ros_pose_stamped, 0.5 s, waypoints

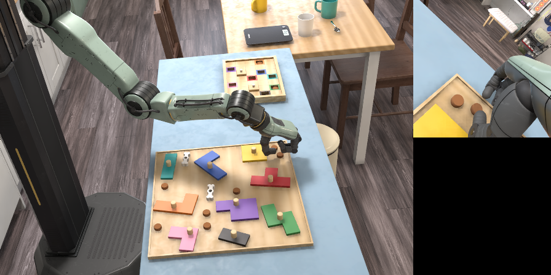R 784 -150 825, 2 0 -100, 96 29 2, 14, tips 22 33 129, 23 80 131, 8 52 90, -13 48 80. Base. Camera 747 -1364 1848, -13 78 -61, 99 9 -9
pose: {position: {x: 0.7837, y: -0.1505, z: 0.8245}, orientation: {x: 0.595, y: 0.804, z: 0.007, w: 0.005}}
gripper: {position: 0.0142}
thumb: {thumb_x: 0.0223, thumb_y: 0.0328, thumb_z: 0.1287}
index: {index_x: 0.0232, index_y: 0.0799, index_z: 0.1308}
middle: {middle_x: 0.0082, middle_y: 0.0521, middle_z: 0.0897}
ring: {ring_x: -0.0134, ring_y: 0.0483, ring_z: 0.0797}
base: {forward: 0.0000, left: 0.0000, turn_left: 0.000}

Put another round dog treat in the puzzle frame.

pose: {position: {x: 0.7832, y: -0.1507, z: 0.8122}, orientation: {x: 0.595, y: 0.804, z: 0.009, w: 0.009}}
thumb: {thumb_x: 0.0224, thumb_y: 0.0333, thumb_z: 0.1291}
index: {index_x: 0.0232, index_y: 0.0800, index_z: 0.1308}
middle: {middle_x: 0.0082, middle_y: 0.0521, middle_z: 0.0898}
ring: {ring_x: -0.0135, ring_y: 0.0483, ring_z: 0.0798}
